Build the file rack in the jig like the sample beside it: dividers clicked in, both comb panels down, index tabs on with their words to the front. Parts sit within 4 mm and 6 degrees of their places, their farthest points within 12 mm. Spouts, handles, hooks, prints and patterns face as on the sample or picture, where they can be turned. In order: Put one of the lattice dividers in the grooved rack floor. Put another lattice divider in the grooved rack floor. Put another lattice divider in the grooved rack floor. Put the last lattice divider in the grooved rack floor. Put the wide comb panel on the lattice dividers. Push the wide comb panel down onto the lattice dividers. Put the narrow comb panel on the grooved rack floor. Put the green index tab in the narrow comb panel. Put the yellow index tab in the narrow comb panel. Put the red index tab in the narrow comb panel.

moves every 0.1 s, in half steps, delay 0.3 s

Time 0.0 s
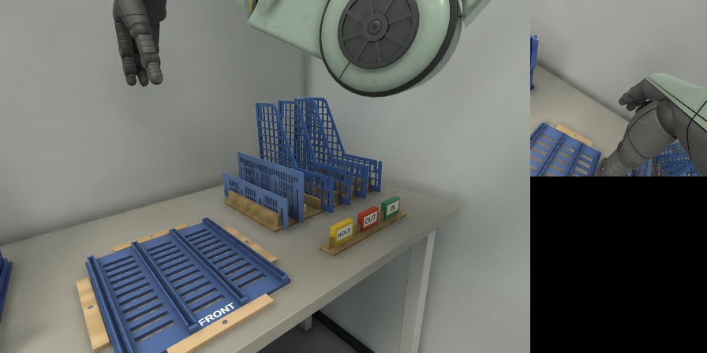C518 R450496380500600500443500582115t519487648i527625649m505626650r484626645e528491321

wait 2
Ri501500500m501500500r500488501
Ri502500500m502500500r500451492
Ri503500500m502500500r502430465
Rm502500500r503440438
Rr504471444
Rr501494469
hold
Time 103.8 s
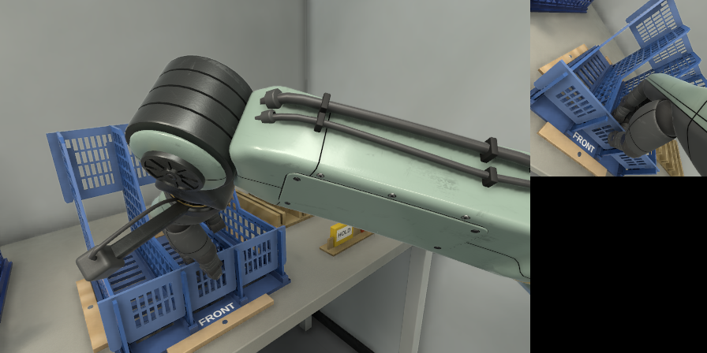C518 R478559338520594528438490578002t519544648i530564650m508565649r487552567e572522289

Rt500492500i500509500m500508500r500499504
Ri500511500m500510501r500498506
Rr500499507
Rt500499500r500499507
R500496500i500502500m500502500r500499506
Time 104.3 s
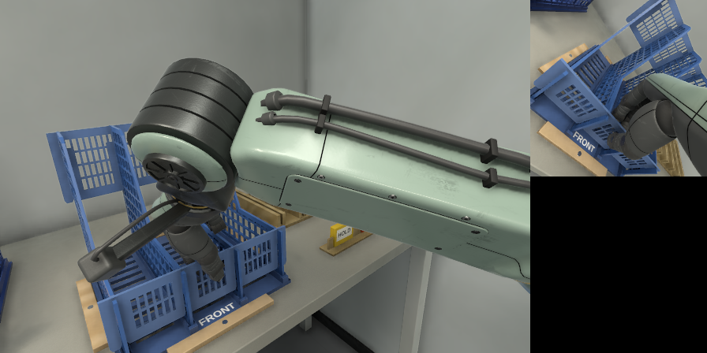C518 R478559338520594528438490578009t519540648i530567650m508568649r487551568e572522289

R500478500t500496500i500505500m500505500r500499505
R500454500
R505430503497500500500
R516416513496500501500
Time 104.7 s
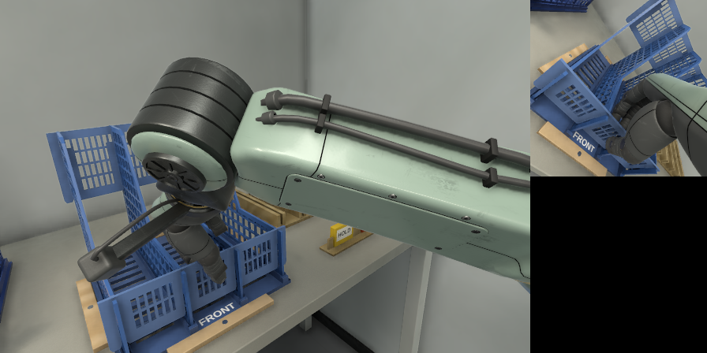C518 R478559338520594528438490578022t519535648i530576650m508576650r487549577e572522289

R545440536
R571474556497498500500
R587494566496498501500
R588500567
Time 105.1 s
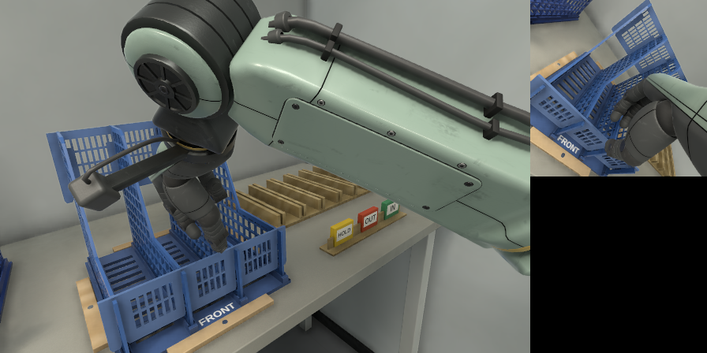C518 R479544339519594526438491578030t519532648i530581650m508581650r487549580e570522289

R584500566498500501500
R582500563
R579502559500500500500
R576504559498500501500
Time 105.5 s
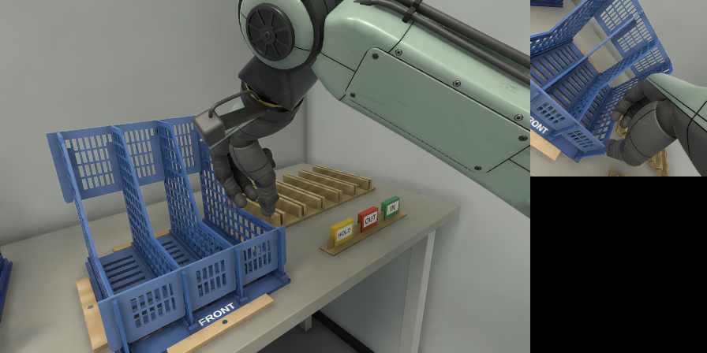C518 R497541353518595524437493578030t519531648i530581650m508581650r487549580e581522287

R574506559
R571508556500500500500
R571510556499498498500
R571512556497498500500
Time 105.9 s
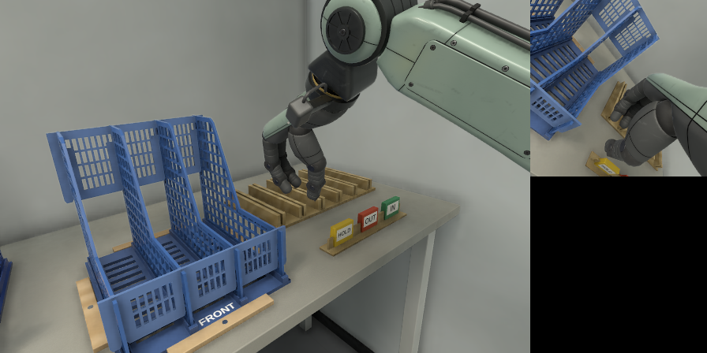C518 R514541366517596522437493578030t519531648i530581650m508581650r487549580e587522282

R572514557498500501500
R574516559
R576514559500500500500
R579514562497500500500
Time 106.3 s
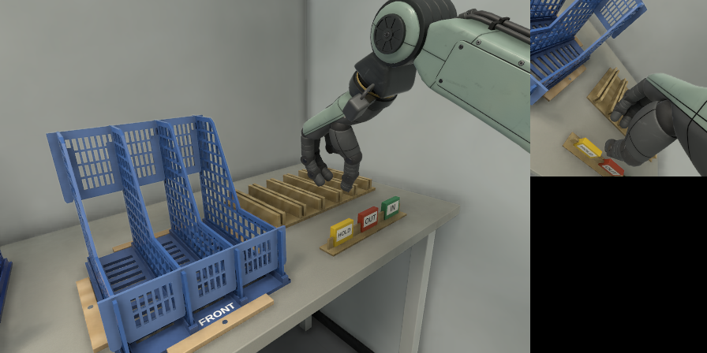C518 R530543379516597520436494577030t519531648i530581650m508581650r487549580e585522279

R581516565497500500500
R580516564498500501500
R578514561498500501500
R565512548
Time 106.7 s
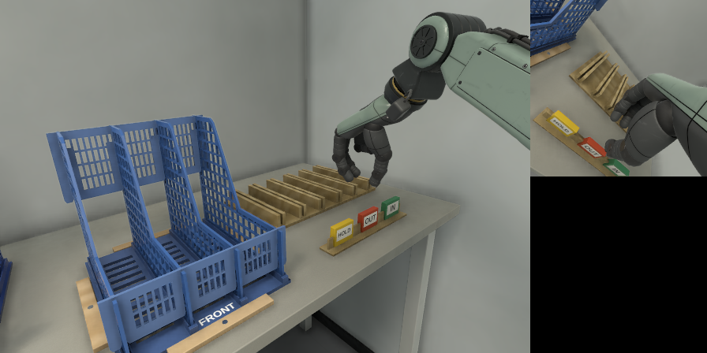C518 R548547392515597519436495577030t519531648i530581650m508581650r487549580e581522283

R545508533499500498500
R522504518
R508502507
hold
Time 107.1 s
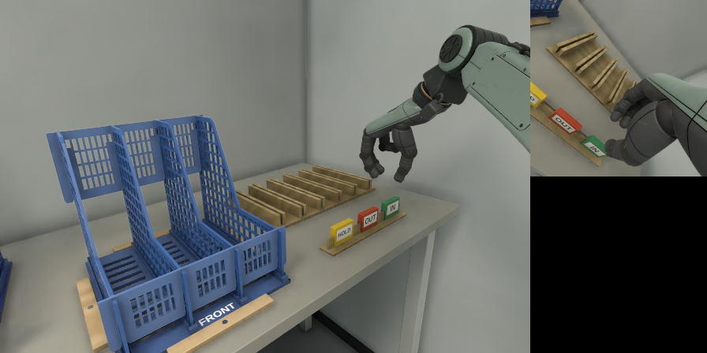C518 R564550405513598517436495576030t519531648i530581650m508581650r487549580e580522294

hold
R498514501
R500532503500498500500
R500550500
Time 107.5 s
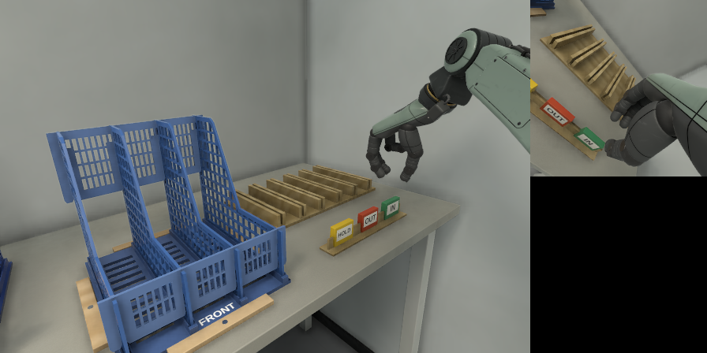C518 R567551407514598517436496576030t519531648i530581650m508581650r487549580e580522296

R500556500
R500554500501500502500
R500544500t501501500i500499500m500499500
R502534499t501504500i500496500m500495500
